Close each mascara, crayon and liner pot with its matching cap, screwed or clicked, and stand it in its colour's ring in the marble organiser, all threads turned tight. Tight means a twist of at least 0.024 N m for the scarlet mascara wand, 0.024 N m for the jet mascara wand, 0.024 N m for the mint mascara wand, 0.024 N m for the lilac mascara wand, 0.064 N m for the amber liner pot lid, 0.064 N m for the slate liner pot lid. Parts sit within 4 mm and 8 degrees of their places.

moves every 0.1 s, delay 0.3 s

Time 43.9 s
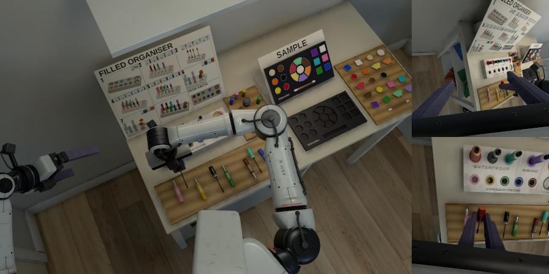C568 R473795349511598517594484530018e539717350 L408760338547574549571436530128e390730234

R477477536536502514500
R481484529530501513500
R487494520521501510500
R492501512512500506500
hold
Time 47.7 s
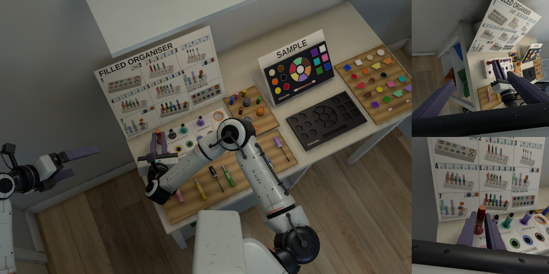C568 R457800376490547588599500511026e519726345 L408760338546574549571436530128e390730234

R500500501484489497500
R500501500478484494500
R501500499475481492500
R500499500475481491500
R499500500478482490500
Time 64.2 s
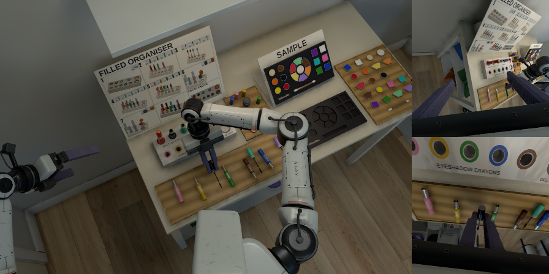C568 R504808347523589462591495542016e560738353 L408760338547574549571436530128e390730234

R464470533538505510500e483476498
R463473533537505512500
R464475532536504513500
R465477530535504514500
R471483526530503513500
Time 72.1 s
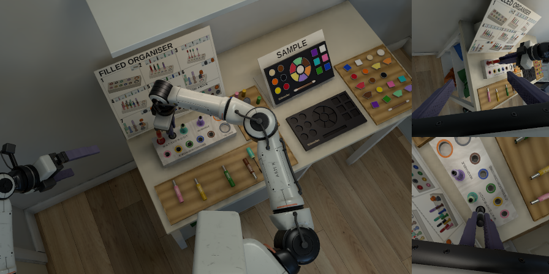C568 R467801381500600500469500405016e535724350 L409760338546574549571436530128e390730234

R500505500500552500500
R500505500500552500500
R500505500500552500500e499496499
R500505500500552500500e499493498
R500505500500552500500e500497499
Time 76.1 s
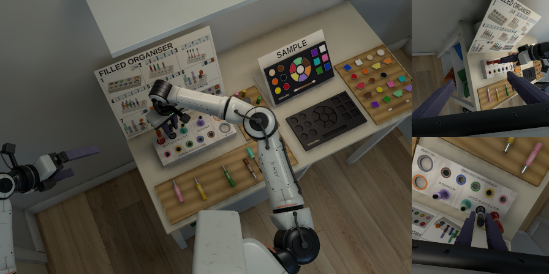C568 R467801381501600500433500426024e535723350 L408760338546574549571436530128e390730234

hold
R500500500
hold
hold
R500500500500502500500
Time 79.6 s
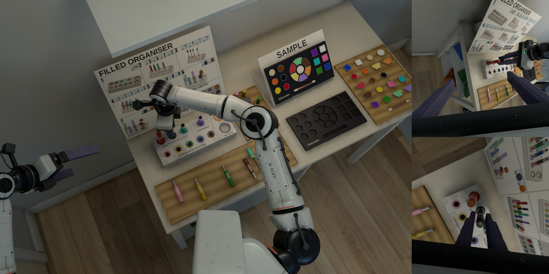C568 R467802380500600499508501600024e533717349 L408760338546574549571436530128e390730234

R502473499499487500500
R505473498498474499500
R510481497496462499500
R515489497495453500500
R519496496495448501500
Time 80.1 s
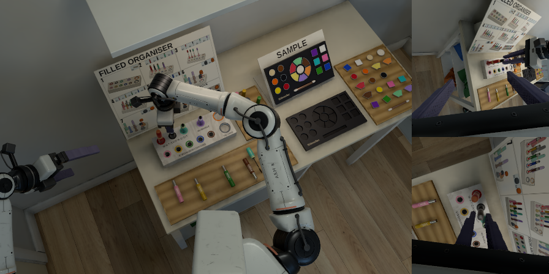C568 R468790380501600498487502599024e535713348 L408760338546574549571436530128e390730234

R521498495494447501500
R523499494493447502500
R524501494493447503500
R526503494493447504500e520503503
R526503493492448505500
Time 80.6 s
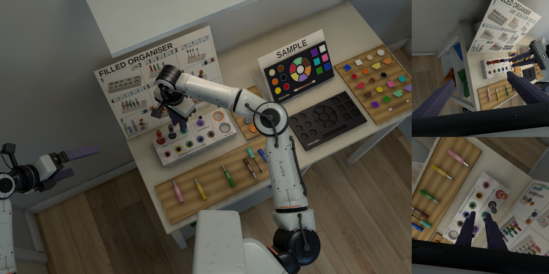C568 R479787377504599490411509545024e543715350 L408760338547574549571436530128e390730234

R527503493492448506500
R527504494491448506500
R527505494491448507500
R527506493490448508500
R528506493490449509500
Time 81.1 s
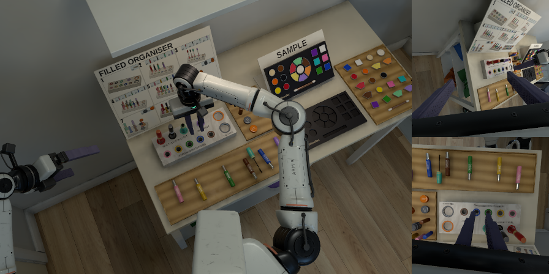C568 R494789374509598482415498448024e554719352 L408760338547574549571436530128e390730234

R528507494490450510500e521507499
R528508494489450511500e519508499
R527508493488451511500e518508498
R527509493488452512500
R527510493488452513500
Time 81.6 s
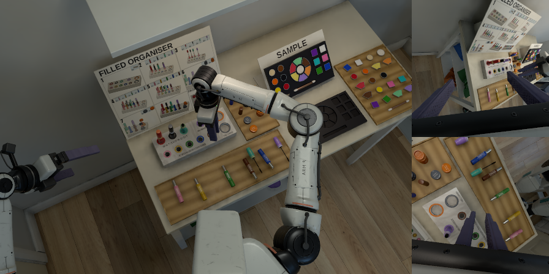C568 R507792371512596475488476404024e564723352 L408760338547574549571436530128e390730234

R528511494488452514500
R527511494488453514500
R526512494488454515500
R526514494487454515500e513505496
R525516494487455516500
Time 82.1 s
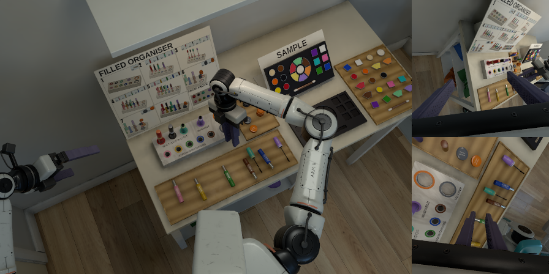C568 R523797367516593467574467442024e575728350 L408760338547574549571436530128e390730234

R523517495487458516500
R520518496489464514500
R516519497491471512500
R511519497495483507500
R507516498
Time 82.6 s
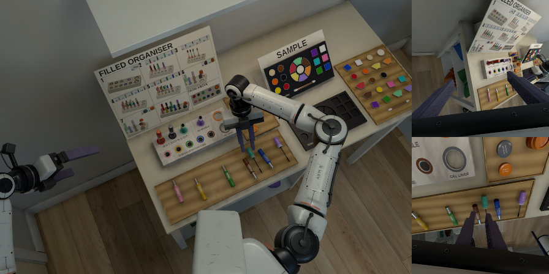C568 R537807364519589459595493530024e584734347 L408760338546574549571436530128e390730234

R503509500
R500503500
hold
R500500500
R500501500
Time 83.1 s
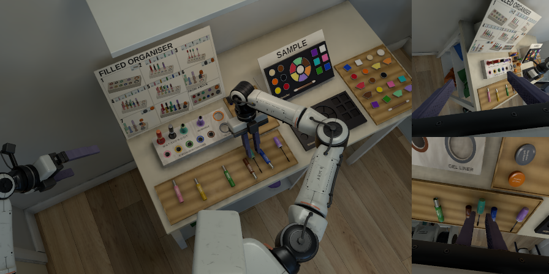C568 R541814363520588458590501544024e585736347 L408760338546574549571436530128e390730234

R500505500
R499509501
R499511501
R500511500
R500508500
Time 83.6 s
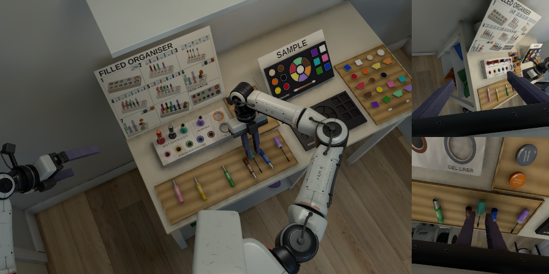C568 R541816363520588458590500544024e585737347 L408760338546574549571436530128e390730234

R500506500500500500476
hold
hold
hold
hold
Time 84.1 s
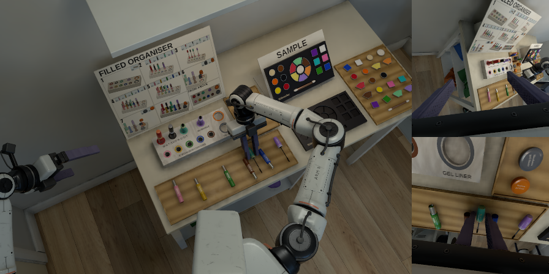C568 R541820363520588458590500544024e584738347 L408760338546574549571436530128e390730234

hold
R500498500
R499489500501500500500
R498479501504501500500
R492472505512502499500
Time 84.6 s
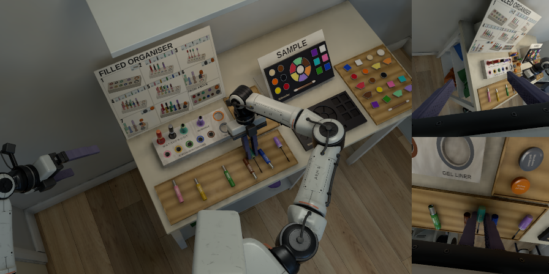C568 R541820363520588458590500544017e584738347 L408760338546574549571436530128e390730234

R484468508519504498500
R473467512526506498500e501484499
R463467516532507499500e492482503
R452467519536508501500
R445467521539509504500
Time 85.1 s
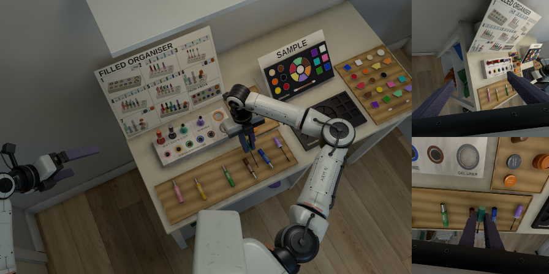C568 R535806366520595478592489538017e587734346 L408760338547574549571436530128e390730234

R441470522540509507500
R440472522539508509500
R442475520537506511500
R445479518536504512500
R453484515531503512500e451497500
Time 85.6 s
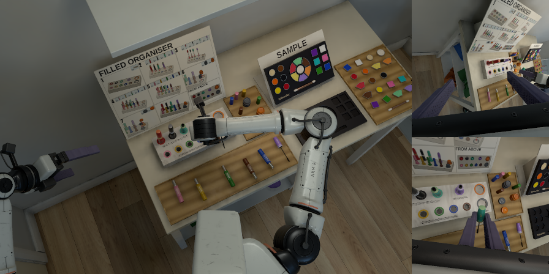C568 R507788377517588545597477509017e573725350 L408760338546574549571436530128e390730234

R462489511525502511500e456492496
R474496508517501507500e467492495
R485502505509500504500e479497496
R493503503
R499501501
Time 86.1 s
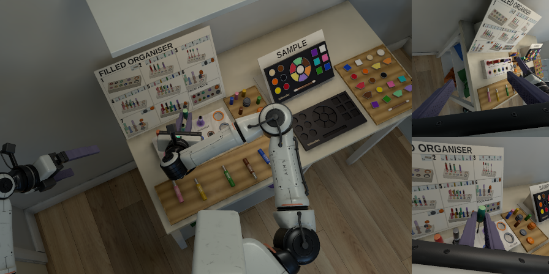C568 R479779385507550587600498493017e542721351 L408760338546574549571436530128e390730234

R501500500500500500500
hold
R500501500
R500504500
R500508500
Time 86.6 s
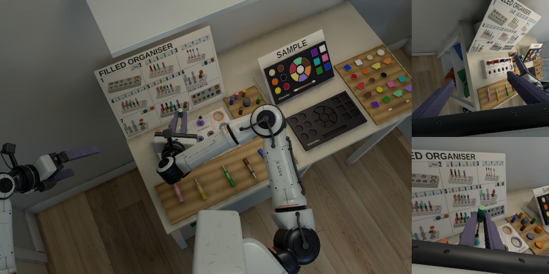C568 R478779386505547588600501494017e540721351 L408760338546574549571436530128e390730234

R500513500
R500517500
R500519500
R500520500
R500516500
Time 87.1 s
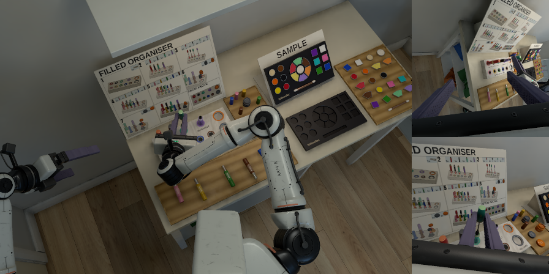C568 R478785386506547588600500493017e538724351 L408760338546574549571436530128e390730234

R500510500500499500500
R500504500
hold
hold
R501503500
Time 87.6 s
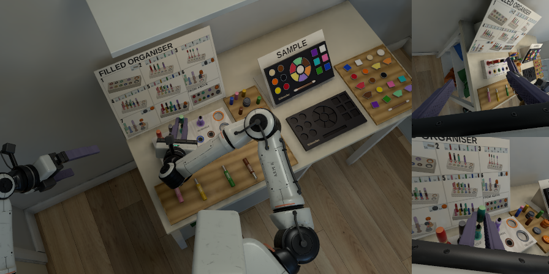C568 R478792386505547588600500494017e537727351 L408760338546574549571436530128e390730234

R501507500
R500510501
R500511500
R500510500
R500509500
R500507500
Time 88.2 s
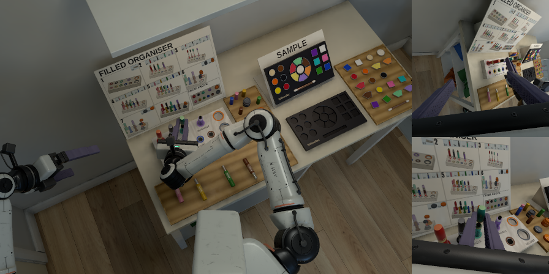C568 R478795386505547588600500494017e537729351 L408760338546574549571436530128e390730234

R499505500
R499504500
hold
R501501500
hold
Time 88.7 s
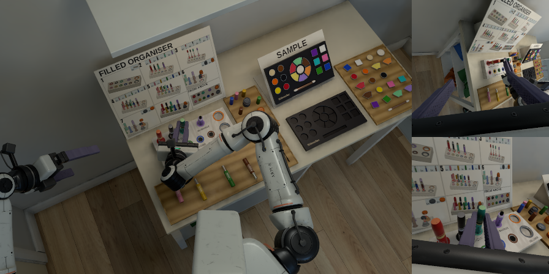C568 R478799386505547588600500494017e536732351 L408760338546574549571436530128e390730234

hold
R500501500500500500510
R500501500500500500508
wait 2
R500500500499500500500
R500500500493495500500
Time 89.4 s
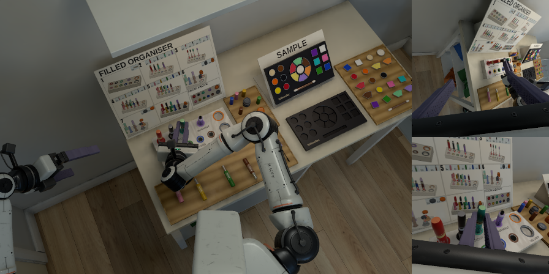C568 R478800386505547588600501494024e535732351 L408760338546574549571436530128e390730234

R500500501485490500500
R500500501477484498500
R500500500472480496500
R500500499471479495500
R499500499472480494500
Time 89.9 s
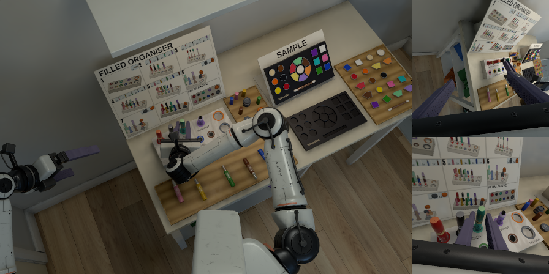C568 R478800386496560580600500505025e543729353 L408760338547574549571436530128e390730234

R499500500476481492500
R499500500479483492500
R500501499482486491500
R500501498485487491500
R500501499487488491500
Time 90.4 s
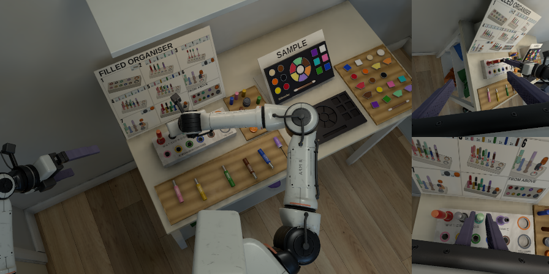C568 R478800386484594532590500544025e561722352 L408760338546574549571436530128e390730234

R500500499488489492500
R500501499489490492500
R500501500491492493475
R500500499496495496500
hold
